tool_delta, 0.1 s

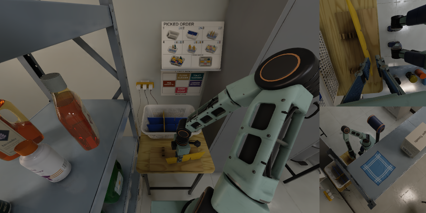R 113 685 331, 0 100 1, 16 1 -99, 20. Base. Head 0 40. Camera 1536, 0 65 76, 100 0 0

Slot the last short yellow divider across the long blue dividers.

R507496500
